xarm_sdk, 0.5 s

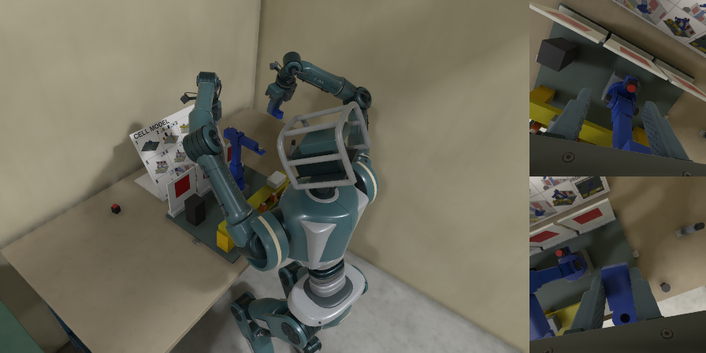R 439 -155 391, 29 2 -96, 9 -100 0, 27. L 510 90 319, -1 0 -100, 48 -88 -1, 58. Base. Camera -382 635 1029, 55 -52 -65, -63 -77 9
right.set_servo_cartesian([439.0, -154.8, 391.1, 179.7, -17.2, 5.2])
right.set_gripper_position(212)
left.set_servo_cartesian([509.9, 90.1, 318.9, -179.5, 0.3, 28.9])
left.set_gripper_position(446)
base.move(0.0, 0.0, 0.0)

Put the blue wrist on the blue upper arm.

right.set_servo_cartesian([361.9, -57.7, 400.8, 179.9, -17.0, 12.2])
right.set_gripper_position(175)
left.set_servo_cartesian([510.1, 90.1, 318.8, -179.5, 0.3, 28.9])
base.move(0.0, 0.1, 0.0)
